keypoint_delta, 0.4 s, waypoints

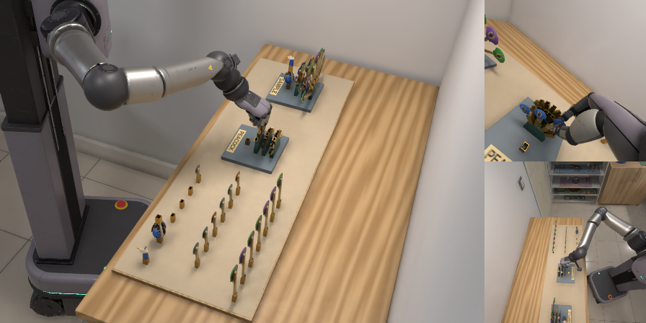R 93 896 1144, 8 97 21, 92 1 -40, 0, tips 13 30 104, 14 46 106, 6 38 53, -9 34 50. Base. Camera 1015, 4 67 74, 100 -6 0

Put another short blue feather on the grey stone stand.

R500512503t501512496i502489495m500500500r500501500 B500500500
